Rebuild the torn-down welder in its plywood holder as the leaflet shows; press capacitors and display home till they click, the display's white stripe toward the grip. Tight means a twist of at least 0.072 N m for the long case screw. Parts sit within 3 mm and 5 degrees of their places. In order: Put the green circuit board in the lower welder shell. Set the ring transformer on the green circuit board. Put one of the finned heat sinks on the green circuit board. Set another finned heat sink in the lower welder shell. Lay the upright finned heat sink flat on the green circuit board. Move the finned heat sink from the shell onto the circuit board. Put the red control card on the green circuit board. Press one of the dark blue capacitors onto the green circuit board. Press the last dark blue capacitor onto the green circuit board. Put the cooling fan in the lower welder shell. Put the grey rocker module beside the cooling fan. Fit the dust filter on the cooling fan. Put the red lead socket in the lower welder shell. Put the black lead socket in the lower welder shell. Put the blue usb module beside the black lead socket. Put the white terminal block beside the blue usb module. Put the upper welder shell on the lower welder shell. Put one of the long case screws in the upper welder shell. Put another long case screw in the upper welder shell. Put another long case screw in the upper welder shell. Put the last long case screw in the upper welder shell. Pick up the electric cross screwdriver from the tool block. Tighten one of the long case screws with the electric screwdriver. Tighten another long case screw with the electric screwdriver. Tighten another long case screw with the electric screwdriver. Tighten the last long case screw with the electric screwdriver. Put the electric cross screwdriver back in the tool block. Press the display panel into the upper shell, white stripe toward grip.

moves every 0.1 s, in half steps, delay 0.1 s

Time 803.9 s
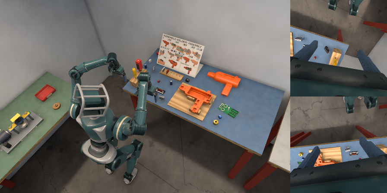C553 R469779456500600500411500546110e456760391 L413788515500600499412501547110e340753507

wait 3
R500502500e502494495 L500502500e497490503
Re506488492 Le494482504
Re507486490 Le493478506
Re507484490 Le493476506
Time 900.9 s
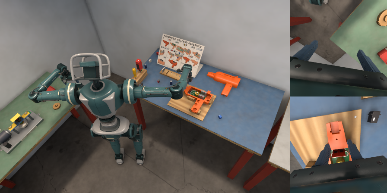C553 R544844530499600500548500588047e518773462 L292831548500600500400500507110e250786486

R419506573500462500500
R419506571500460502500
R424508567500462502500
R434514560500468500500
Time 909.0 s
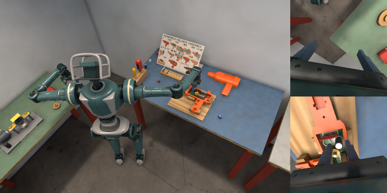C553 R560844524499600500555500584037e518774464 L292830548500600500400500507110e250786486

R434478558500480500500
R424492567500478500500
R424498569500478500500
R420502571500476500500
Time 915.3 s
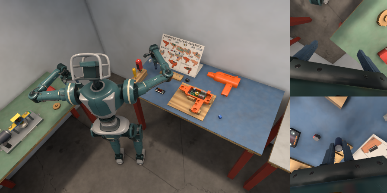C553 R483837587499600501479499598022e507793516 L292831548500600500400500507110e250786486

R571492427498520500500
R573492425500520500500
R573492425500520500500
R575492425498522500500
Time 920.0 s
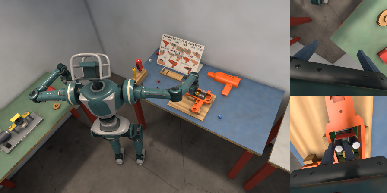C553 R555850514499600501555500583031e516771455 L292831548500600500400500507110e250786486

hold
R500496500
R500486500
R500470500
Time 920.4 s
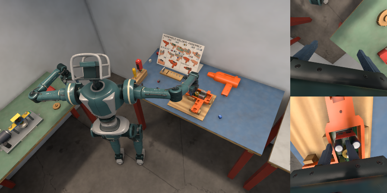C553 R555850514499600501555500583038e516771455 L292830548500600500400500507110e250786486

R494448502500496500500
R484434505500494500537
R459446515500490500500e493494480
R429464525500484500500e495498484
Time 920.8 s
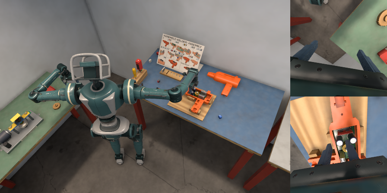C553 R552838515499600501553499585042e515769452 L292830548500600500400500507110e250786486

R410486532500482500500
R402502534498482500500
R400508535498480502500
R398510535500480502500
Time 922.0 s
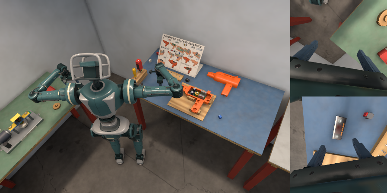C553 R489840536500600499512501599075e519775466 L292830548500600500400500507110e250786486

R398510533500482502500
R398510533500480502500
R398510535500480500500e481550605
R400512535500480500500
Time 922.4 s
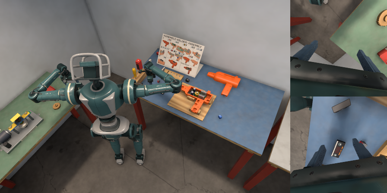C553 R470842542500600500499500600075e519787485 L292830548500600500400500507110e250786486

R410516530500482500500
R423522523500486502500
R455526515500490502500
R484526505500492500500
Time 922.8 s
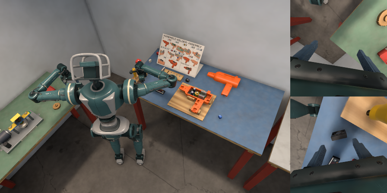C553 R450845549500600499486501599075e512796506 L292830548500600500400500507110e250786486

R496518500
R500506500
hold
hold
hold
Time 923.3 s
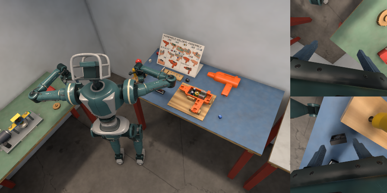C553 R448849549500600499483501599075e510798508 L292830548500600500400500507110e250786486

R498514500
R498526500500502500500
R500528500
R500524498
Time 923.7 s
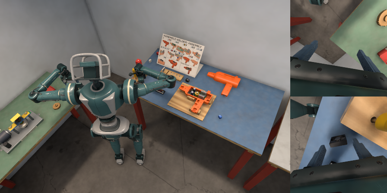C553 R448852549500600499484501599075e510799508 L292830548500600500400500507110e250786486

R500522500
R500520500
hold
hold
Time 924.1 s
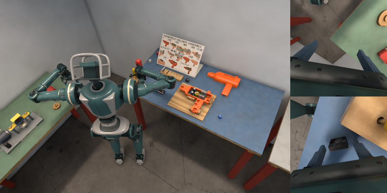C553 R448857549500600499484501599075e510801507 L292830548500600500400500507110e250786486

hold
R500500500500500500460
R500500500500500500460
R500500500500500500460
R500500500500500500460
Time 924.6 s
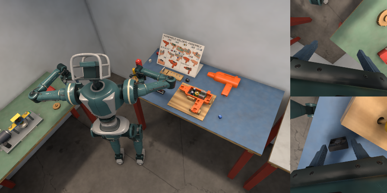C553 R448857549500600499484501599062e510801507 L292830548500600500400500507110e250786486

R500500500500500500460
R500500500500500500490
R500500500500500500490
R500500500500500500490
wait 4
R500488500
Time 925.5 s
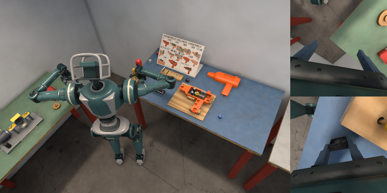C553 R448857549500600499484501599049e510801507 L292830548500600500400500507110e250786486

R502472500500504500500
R512454497500522500500
R527444490500542500500
R555450482500558500500
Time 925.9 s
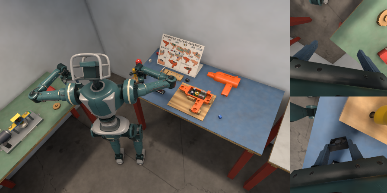C553 R449851549500600499490501600049e511799507 L292831548500600500400500507110e250786486

R581464475500566500500
R594476470500568500500
R598480468500570500500
R598484468500570498500
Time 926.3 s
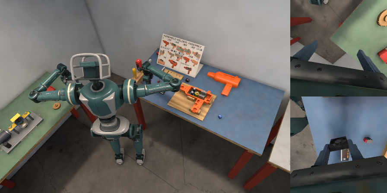C553 R467842543499600500543500590049e517790491 L292830548500600500400500507110e250786486

R598486468500570498500
R598484470500570500500
R598484470500570500500
R598484468500570498500
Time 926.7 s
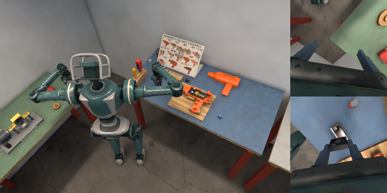C553 R488839537499600500583501556049e519778471 L292830548500600500400500507110e250786486

R598484468500570498500e488470435
R596484468500570500500
R596486468500570500500
R600486467500570498500
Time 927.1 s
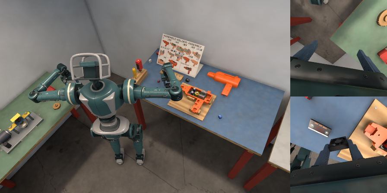C553 R509836530499600500600501506049e517771457 L292830548500600500400500507110e250786486

R598484468500570498500
R598484468500570500500
R598484468500570500500
R596486468500570498500e498500494
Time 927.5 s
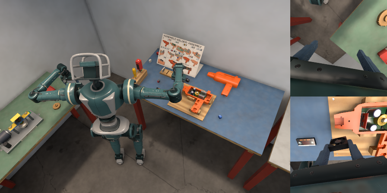C553 R527833524499600501592501461049e514767451 L292831548500600500400500507110e250786486

R596484468500570498500
R596484468500570498500
R598484468500570500500
R596486468500570500500
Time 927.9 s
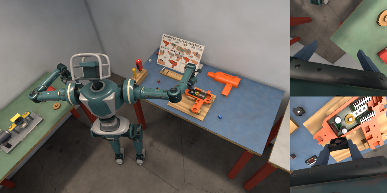C553 R551829516499600501555501416049e514766450 L292830548500600500400500507110e250786486

R596486470500570498500
R598488470500572498500
R594492470500570498500
R590506470500566500500
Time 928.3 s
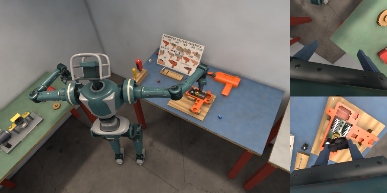C553 R572826509499600501504501400049e516769457 L292830548500600500400500507110e250786486

R577524475500562500500
R549550483498558498500
R522564493498552498500
R508554499498538498500
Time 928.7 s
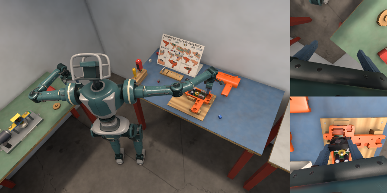C553 R586833505499600501460501408049e519776469 L292830548500600500400500507110e250786486

R502538502500526500500
R500520502500512500500
hold
hold
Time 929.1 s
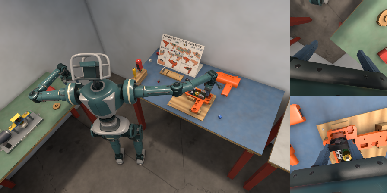C553 R586840505500600501445500416049e519778471 L292830548500600500400500507110e250786486

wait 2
R500502498
R500506498
R500510500
R500510500
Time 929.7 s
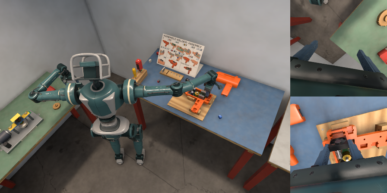C553 R586840505500600501446500416049e519778471 L292830548500600500400500507110e250786486

R500510500
R500512500
R500514500
R500516500
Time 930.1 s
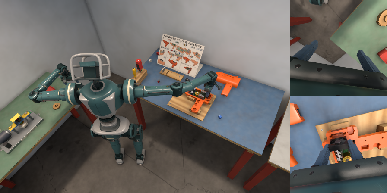C553 R586843505500600501446500416049e519779471 L292830548500600500400500507110e250786486

R500518500
R500518500
R500516500
R500514500
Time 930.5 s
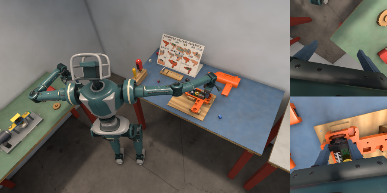C553 R586847505500600501446500416049e519780472 L292830548500600500400500507110e250786486

R500508500
hold
hold
R500502500500500500515
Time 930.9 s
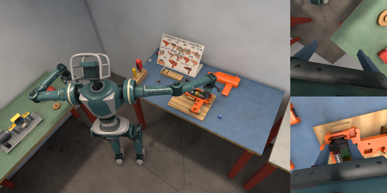C553 R586849505500600501446501416049e520780473 L292830548500600500400500507110e250786486

hold
hold
hold
R500492500
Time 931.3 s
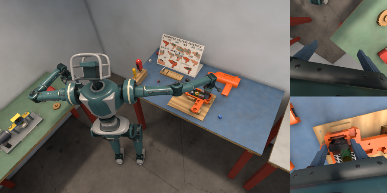C553 R586849505500600501446501416064e520780473 L292830548500600500400500507110e250786486

R500478500
R496458502
R490438505500502500500
R473440518500502500486
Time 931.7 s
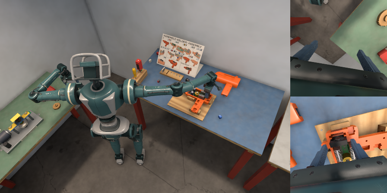C553 R586842505500600501445501416064e519779471 L292830548500600500400500507110e250786486

R444460536500502500500e493474454
R419484549500502500500e491472452
R407502556
R405514556500502502500
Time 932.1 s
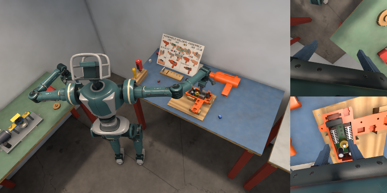C553 R572835513500600501444501417050e518772463 L292830548500600500400500507110e250786486

R406516558500504502500
R405516556
R404518558
R404518558500502502500
